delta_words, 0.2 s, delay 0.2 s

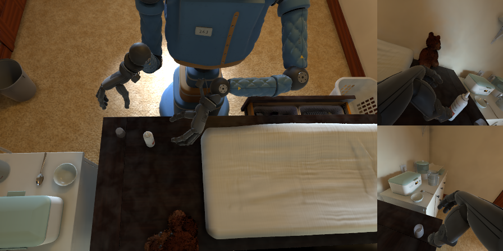R -229 780 370, -1 87 -49, -100 0 1, 64, tips 17 6 124, 27 87 125, 6 87 125, -16 88 121. L -5 780 277, -85 50 -14, -16 0 99, 64, tips 17 -6 124, 27 -87 125, 6 -87 125, -16 -87 121. Camera 913, 5 93 35, 100 -6 0

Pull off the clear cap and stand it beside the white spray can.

done
